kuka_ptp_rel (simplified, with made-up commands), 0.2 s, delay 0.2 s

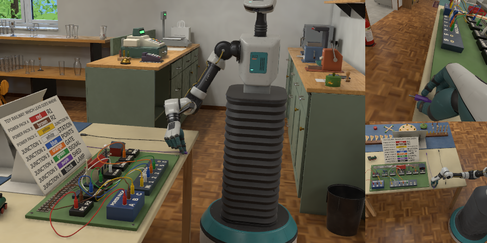R joints 10 29 103 41 -64 22, 517 -306 777, 7 42 -91, 99 -15 1, 2, tips 15 34 125, 16 59 126, 7 44 66, -10 42 59, -22 41 53. Torso joints 294. Base. Camera 2334 17 1416, -95 -17 -26, -18 98 2

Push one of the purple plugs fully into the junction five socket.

PTP_REL {A1 0.90, A2 2.94, A3 1.17, A4 2.29, A5 -1.27, A6 1.65}
GRIP(8.1)
SET_index({index_x 0.5, index_y 1.0, index_z -0.1})
SET_middle({middle_x 0.0, middle_y -1.0, middle_z 5.2})
SET_ring({ring_x 0.0, ring_y -2.1, ring_z 3.1})
SET_little({little_x 0.8, little_y -1.0, little_z 4.1})
